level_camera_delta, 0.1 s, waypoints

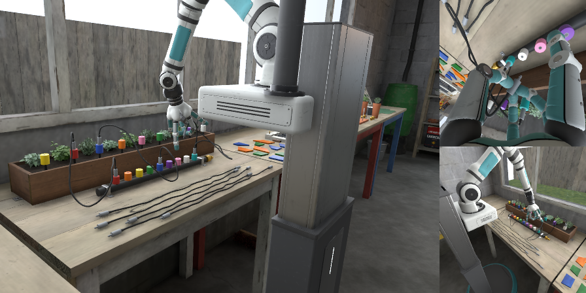R -126 305 1327, 24 92 31, -79 0 62, 9, tips 0 -12 131, 90 -29 145, 6 11 132, -7 11 132, -100 -32 140. Base. Camera 455, 1 25 97, 100 -5 0

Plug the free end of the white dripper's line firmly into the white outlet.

R512532511512500491491t500506497i500500500m497493495r503495496l500500500 B500500500
